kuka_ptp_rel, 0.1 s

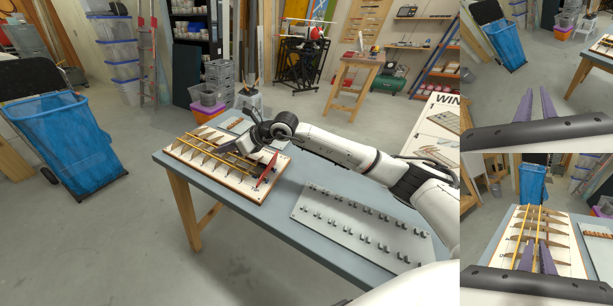R joints 51 55 -49 102 -117 49 9, 626 -214 34, 68 40 -61, 51 -86 0, 15. L joints 103 97 -88 128 -104 60 30, 481 388 146, 74 -9 -67, -12 -99 0, 20. Torso joints 325. Base. Head -24 38. Camera 149 -35 411, 72 -32 -62, -40 -92 0

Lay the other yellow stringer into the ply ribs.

R: GRIP(19.8)
